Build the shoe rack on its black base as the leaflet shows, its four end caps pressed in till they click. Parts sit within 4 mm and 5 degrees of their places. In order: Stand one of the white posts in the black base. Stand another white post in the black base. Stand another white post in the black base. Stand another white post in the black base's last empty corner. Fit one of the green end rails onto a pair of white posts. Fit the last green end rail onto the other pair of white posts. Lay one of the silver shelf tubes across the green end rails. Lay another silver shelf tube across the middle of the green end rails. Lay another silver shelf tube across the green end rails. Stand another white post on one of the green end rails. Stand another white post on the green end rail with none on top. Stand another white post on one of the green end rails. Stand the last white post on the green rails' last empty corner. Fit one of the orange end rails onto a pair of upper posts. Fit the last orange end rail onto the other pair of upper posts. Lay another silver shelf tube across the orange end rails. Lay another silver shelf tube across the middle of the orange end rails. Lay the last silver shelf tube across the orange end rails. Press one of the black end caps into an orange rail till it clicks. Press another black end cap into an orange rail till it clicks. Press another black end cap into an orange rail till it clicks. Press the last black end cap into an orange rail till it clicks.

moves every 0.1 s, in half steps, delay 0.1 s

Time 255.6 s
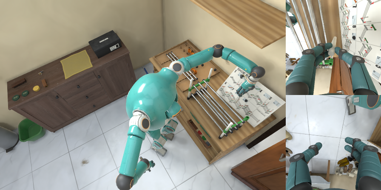C557 R457869303499600500579501561059t500461645i512537646m488537646e440746271 L641778414492600498595508530004t500511645i512490646m488489646e602726475

hold
hold
hold
L503484487
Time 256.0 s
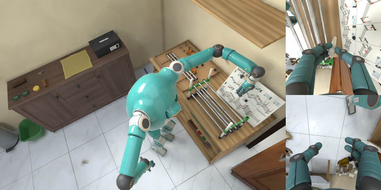C557 R457869303499600500579501561059t500461645i512537646m488537646e440746271 L641778413492600497595508530004t500511645i512490646m488489646e602726475

L506468468500498500500
L512462442500494500500
L517466420500490500500
L520472404500488500500
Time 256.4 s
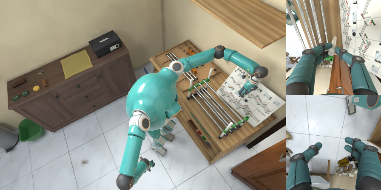C557 R457869303499600500579501561059t500461645i512537646m488537646e440746271 L642773407492600497594508532004t500511645i512490646m488489646e604725469

L519480399500486500500
L520486404500486500500
L518488416501488498500
L513494438501492498500
